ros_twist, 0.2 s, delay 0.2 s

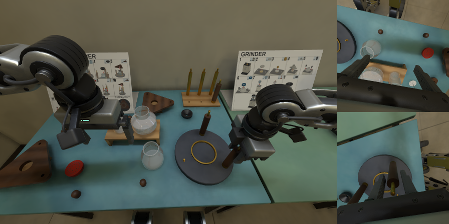R 302 -211 122, 0 0 -100, -100 2 0, 38. L 301 160 204, 0 0 -100, 0 100 0, 110. Base. Head 0 46. Camera 121 0 496, 69 0 -72, 0 -100 0

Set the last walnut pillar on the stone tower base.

right_twist: {linear: {x: 0.036, y: -0.012, z: 0.159}, angular: {x: -0.04, y: -0.01, z: 0.28}}
right_gripper: {position: 0.038}
left_twist: {linear: {x: 0.000, y: 0.000, z: 0.000}, angular: {x: 0.00, y: 0.00, z: 0.00}}
left_gripper: {position: 0.110}
cmd_vel: {linear: {x: 0.000, y: 0.000}, angular: {z: 0.00}}
head: {pan: 0.00, tilt: 0.00}
